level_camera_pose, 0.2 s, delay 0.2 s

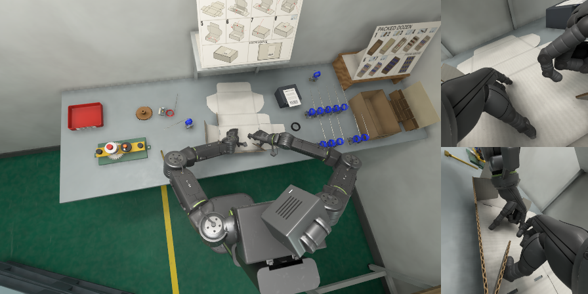R 289 1086 367, -24 97 0, -80 -20 56, 27, tips 13 12 91, 13 67 91, 5 37 62, -8 34 55, -18 33 50. L 209 1123 403, 41 91 2, 6 0 -100, 63, tips 14 12 103, 13 -90 103, 6 -37 62, -9 -34 56, -18 -33 50. Base. Camera 1133, 9 95 29, 100 -9 0
R572772342476597500420480556027t500500500i500500500m500500500r500500500l500500500 L552781351541591502506500400063t500500500i500500500m500500500r500500500l500500500 B500500500

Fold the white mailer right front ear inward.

R569766338475597500420480556027t501500500 L552783351541591503506501400048t491484503i499504501m500500499r500499500
